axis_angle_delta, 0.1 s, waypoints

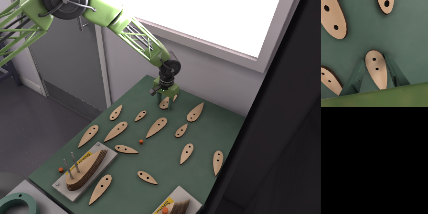R 963 205 4, 0 0 -100, -75 66 0, 52. Camera 816 -636 827, 11 71 -70, 99 -11 4

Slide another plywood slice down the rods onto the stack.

position: -0.5 -0.5 0.8; rotation: -0.63 0.74 0.25 0.1; gripper: 4.5
